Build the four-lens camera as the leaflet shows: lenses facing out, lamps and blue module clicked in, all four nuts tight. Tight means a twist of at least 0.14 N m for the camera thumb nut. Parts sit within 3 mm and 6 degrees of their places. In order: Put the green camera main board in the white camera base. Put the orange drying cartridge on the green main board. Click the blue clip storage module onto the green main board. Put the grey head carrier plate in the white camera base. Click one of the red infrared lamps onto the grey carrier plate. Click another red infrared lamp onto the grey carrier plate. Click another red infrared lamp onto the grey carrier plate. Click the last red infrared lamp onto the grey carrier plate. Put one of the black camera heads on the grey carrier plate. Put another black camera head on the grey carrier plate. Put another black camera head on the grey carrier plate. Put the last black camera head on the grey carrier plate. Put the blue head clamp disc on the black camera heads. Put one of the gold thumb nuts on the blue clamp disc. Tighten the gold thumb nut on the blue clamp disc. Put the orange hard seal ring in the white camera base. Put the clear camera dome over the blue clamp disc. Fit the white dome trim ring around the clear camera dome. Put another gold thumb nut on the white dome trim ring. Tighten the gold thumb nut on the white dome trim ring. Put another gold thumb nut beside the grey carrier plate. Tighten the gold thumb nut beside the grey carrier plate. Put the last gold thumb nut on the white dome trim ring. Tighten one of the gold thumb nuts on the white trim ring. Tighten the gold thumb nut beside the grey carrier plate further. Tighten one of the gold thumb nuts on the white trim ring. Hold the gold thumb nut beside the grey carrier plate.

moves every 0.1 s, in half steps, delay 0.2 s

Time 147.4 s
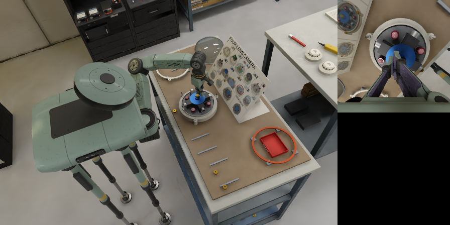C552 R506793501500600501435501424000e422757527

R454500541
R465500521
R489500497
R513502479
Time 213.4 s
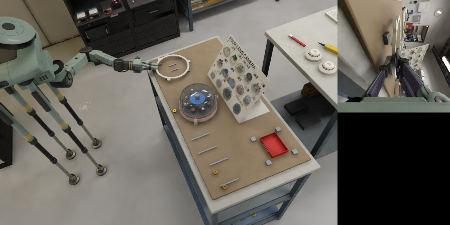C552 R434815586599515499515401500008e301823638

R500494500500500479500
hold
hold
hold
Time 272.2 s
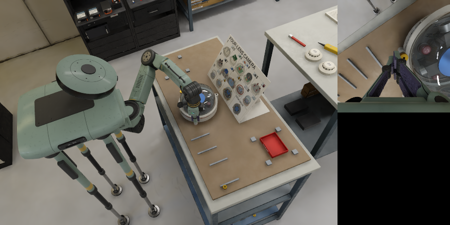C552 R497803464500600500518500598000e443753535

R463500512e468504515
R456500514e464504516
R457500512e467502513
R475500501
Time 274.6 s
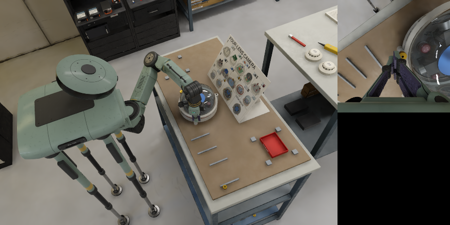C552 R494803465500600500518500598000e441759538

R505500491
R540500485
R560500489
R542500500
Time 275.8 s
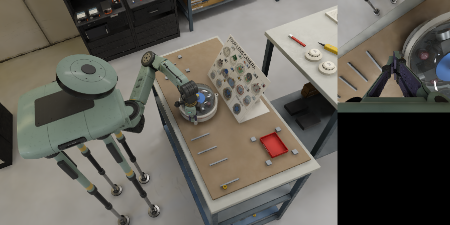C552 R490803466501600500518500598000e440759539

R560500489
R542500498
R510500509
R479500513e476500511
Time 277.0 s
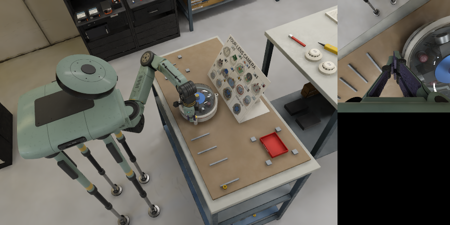C552 R490803465500600500518500598000e440758539

R510502509
R479500513
R461500511
R454500513e461500518
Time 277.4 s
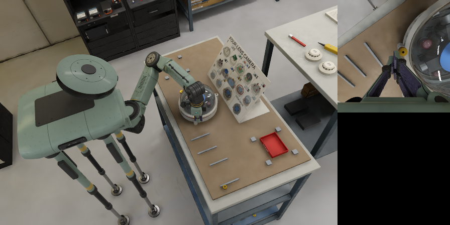C552 R499803464500600500518500598000e446758536

R457500512e464498514
R477500501e486496504
R503500490e511492493
R538498484e535490481
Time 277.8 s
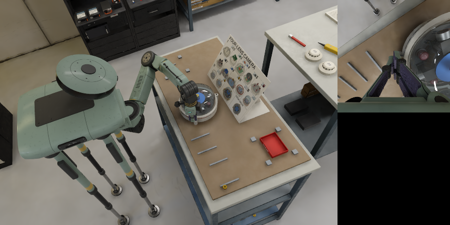C552 R490803466501600500518500598000e439759539

R560496487e547492477
R546498493e532496485
hold
hold
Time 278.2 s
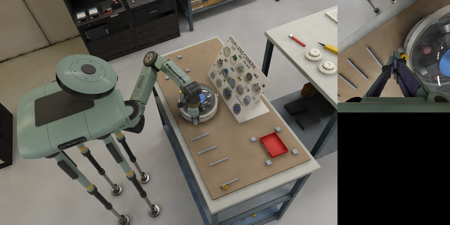C552 R497803463500600500518500598000e445757536

hold
R498502508
R492504512
R478502512
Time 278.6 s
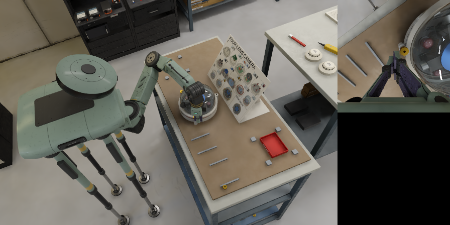C552 R499803463500600500518500598000e446757536

R464502510
R457500512
R457500512
R479500502
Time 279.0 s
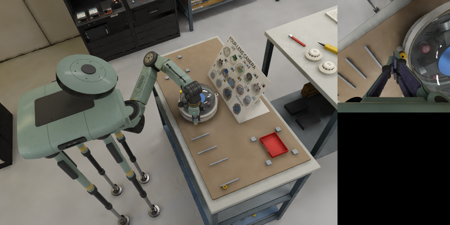C552 R495804465501600500518500598000e443758537

R505500489
R540500485e533486481
R560500489
R542500500
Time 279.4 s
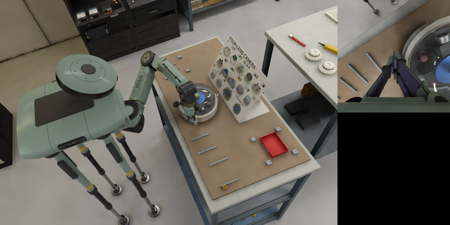C552 R491803465500600500518500598000e443758537

R510500509
R486500511
R474500509
R470500510
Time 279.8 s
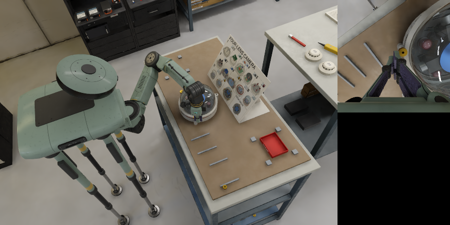C552 R498804464500600500518500598000e445758536

R470500510
R484500499
R501500490
R527498487
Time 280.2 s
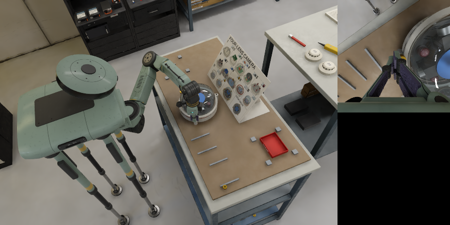C552 R493804465501600500518500598000e442759538

R543496490e530490482
R531496495e519490487
hold
R500500500
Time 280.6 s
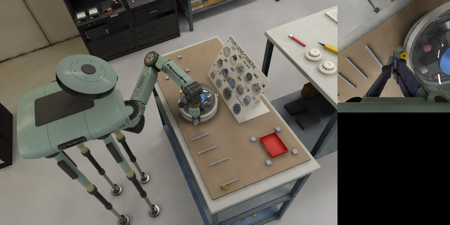C552 R499803463500600500518500598000e447757535

hold
R501498498
R502482494
R505468485500498500510
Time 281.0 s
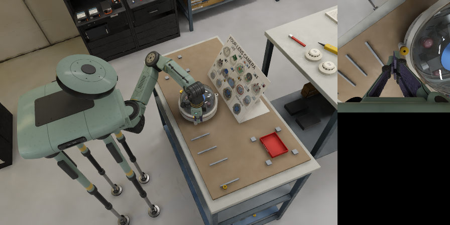C552 R499803463500600500518500598000e447757535

R514478452500490500507
R525496418500486500509e575494452
R532508395500484500500e592498438
R532512395500482500509e590502431
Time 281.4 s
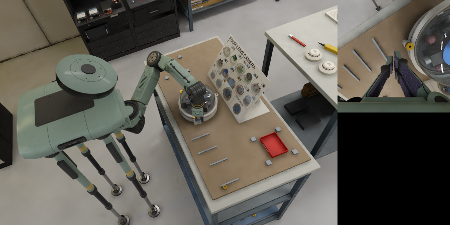C552 R501799456500600500513500599004e450754532

R530510394498482499500e581500424
R530510394498482499504e584518423
R531510397499482498500e575514418
R530510394499482498505e562500412
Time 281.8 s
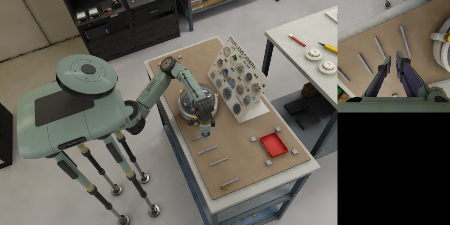C552 R508801434499600500501500600014e469753517

R530510394501482498500e551492409
R532510395500482500505e550504404
R532510395498482499500e546512403
R532512395499482498505e538510403
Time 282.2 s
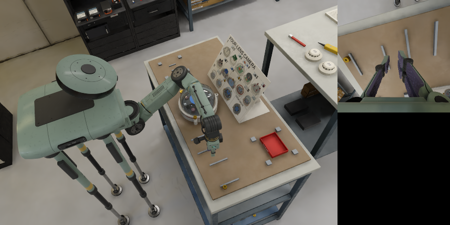C552 R514803411499600501488499599022e483754498

R532510393499482498500e529504398
R531510399499484498504e519502401
R529510404499484498500
R524512420499486498500
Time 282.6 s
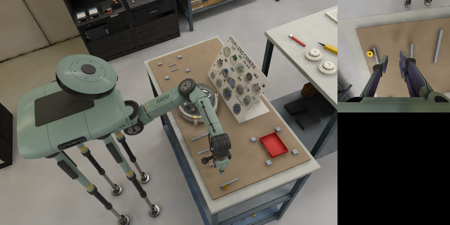C552 R520805389499600501475499597031e492756476

R519518445498490499500
R511522476
R506514493
R502504499499500498500
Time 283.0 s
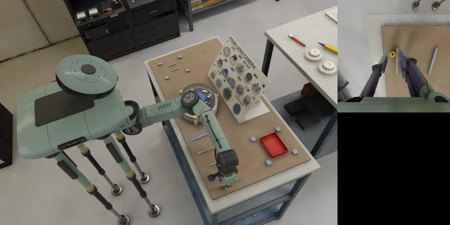C552 R525809374499600501467499594033e494760458

R500500500
hold
R501502502
R502512501
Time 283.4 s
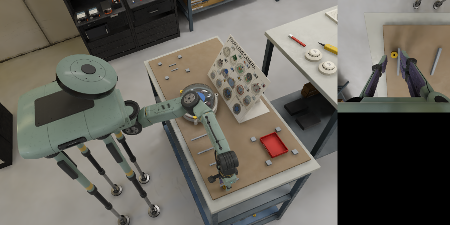C552 R525810374500600500467500594033e494760458

R502524501
R503528503e503508505
R503524503e501502504
R499512502e501502502
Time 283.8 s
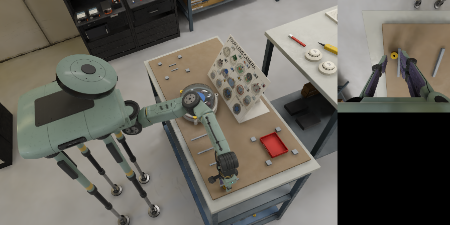C552 R525814374500600500467500594033e495761459

hold
R500500500
R500500500500500500477
hold
R500500500
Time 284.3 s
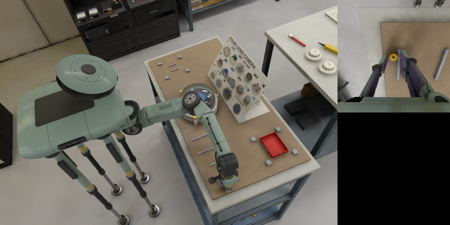C552 R526815374500600500467500594033e495762459

hold
hold
hold
hold
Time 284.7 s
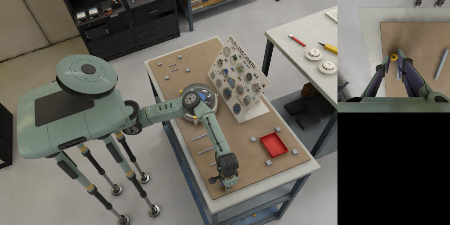C552 R526815374500600500467500594020e495762459

hold
hold
hold
R501480504
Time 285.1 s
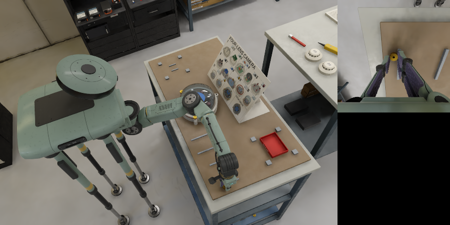C552 R526815374500600500467500594019e495762459

R501462517
R501458552
R503468587e486478579
R504472606e482480595
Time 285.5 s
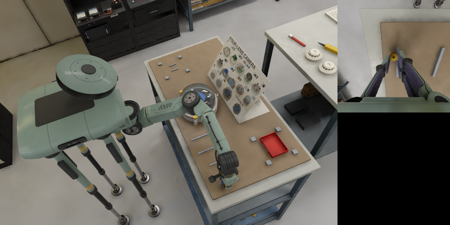C552 R526811375500600500467500594019e495760460

R503474614501502502500e477484597
R504474612e472488594
R503474609e470492587
R503474609502502501500e464494585
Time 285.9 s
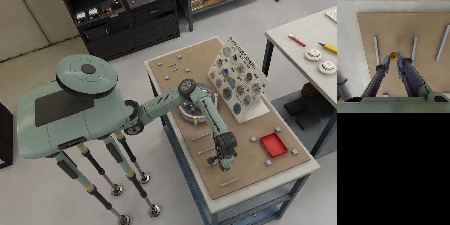C552 R526804399500600500467500594019e489755484

R502474611e461494582
R504474612e457496579
R503474607e457498573
R503474609501502502500e454500570
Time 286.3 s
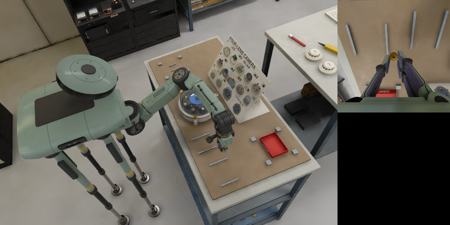C552 R527799422501600500468500595019e481754501

R504474612e451502567
R504474612500502500500e450504560
R504474610e452502555
R502474611e454502549
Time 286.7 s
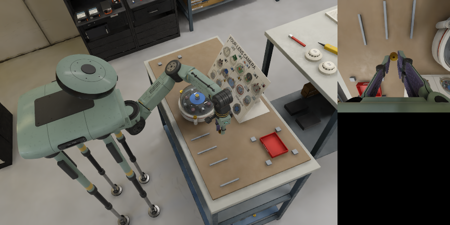C552 R527794442500600500469500595019e474755512

R502474611e456502543
R503474607502502501500e457504537
R504474610e461502532
R504474610e462502528
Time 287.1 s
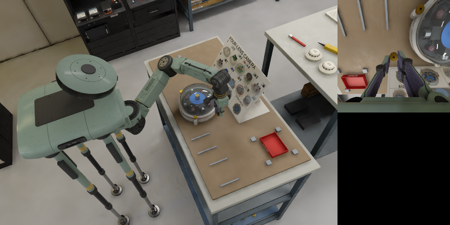C552 R528788466501600499470501595019e464755523

R503478609e465502525
R503486609e468506524
R504500604e470510522
R503530587502502501500e472518525
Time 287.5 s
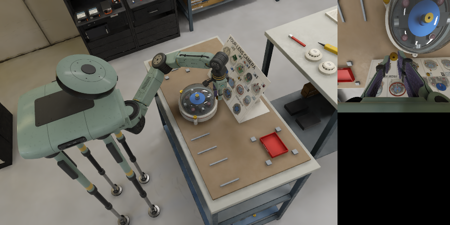C552 R529783489500600500470500596019e455756530

R502556561e466508521
R500556534e474504515
R500540515e484508510
R501522504
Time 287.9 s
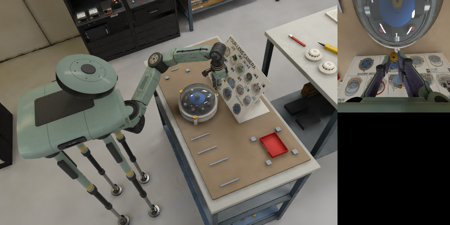C552 R529790509500600500471500596019e448759535

hold
hold
hold
hold
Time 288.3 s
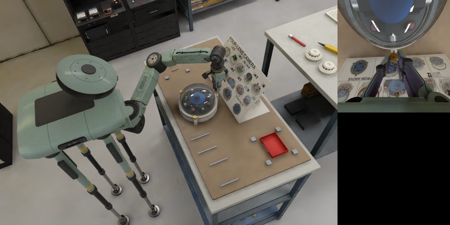C552 R529794510500600500471500596019e447760536

R500504500
R500510500
R500512500501500498500
R500512500
R500510500
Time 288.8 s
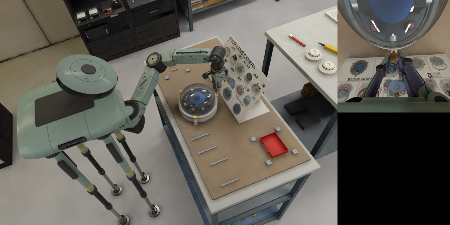C552 R529795510500600500471500596019e447761536

R500512500502500501500
R500512500
R500512500
R500510500501500498500
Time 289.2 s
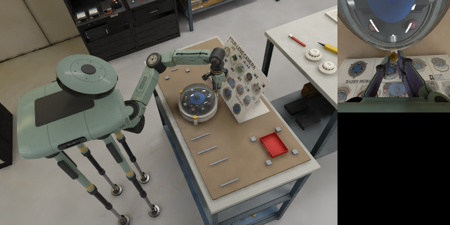C552 R529797510501600501471499596019e447762537

R500512500
R500510500
R499510502
R499510502
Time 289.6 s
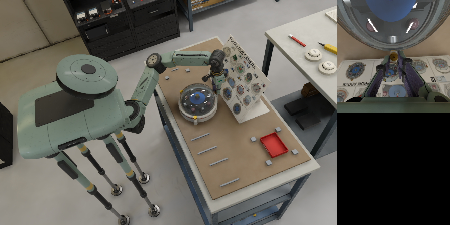C552 R529800510501600502471499596019e447763538

R500512500
hold
hold
R500502500500516500500
